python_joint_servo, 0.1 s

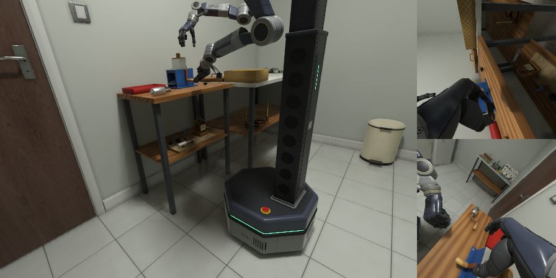R joints 13 72 -63 51 90 -78 -59, 584 -6 1066, 0 0 -100, 1 100 0, 78, tips 15 0 124, 24 93 125, 6 93 125, -10 40 66, -21 39 60. L joints 23 -20 -27 94 46 -25 -130, 448 80 861, 79 20 -58, -25 97 0, 13, tips 15 -27 124, 15 -65 125, 7 -45 63, -10 -43 56, -22 -42 51. Torso joints 702. Base. Camera -391 899 950, 64 -68 -37, -74 -67 -6
right.servo_j([0.225, 1.256, -1.097, 0.894, 1.573, -1.365, -1.032])
right.gripper.move(0.078)
right.move_thumb(0.015, 0.000, 0.124)
right.move_index(0.024, 0.093, 0.125)
right.move_middle(0.006, 0.093, 0.125)
right.move_ring(-0.010, 0.040, 0.066)
right.move_little(-0.021, 0.039, 0.060)
left.servo_j([0.408, -0.350, -0.479, 1.637, 0.795, -0.442, -2.275])
left.gripper.move(0.013)
left.move_thumb(0.015, -0.027, 0.124)
left.move_index(0.015, -0.065, 0.125)
left.move_middle(0.007, -0.045, 0.063)
left.move_ring(-0.010, -0.043, 0.056)
left.move_little(-0.022, -0.042, 0.051)
torso.move(0.702)
base.move(0.000, 0.000, 0.000)

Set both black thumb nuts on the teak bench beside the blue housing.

right.servo_j([0.226, 1.255, -1.098, 0.899, 1.572, -1.365, -1.028])
right.gripper.move(0.077)
right.move_thumb(0.015, 0.001, 0.124)
left.servo_j([0.406, -0.352, -0.476, 1.639, 0.798, -0.442, -2.278])
left.gripper.move(0.000)
left.move_thumb(0.017, -0.041, 0.120)
left.move_index(0.017, -0.052, 0.121)
left.move_ring(-0.010, -0.043, 0.055)
left.move_little(-0.021, -0.041, 0.051)
base.move(0.045, -0.006, 0.000)
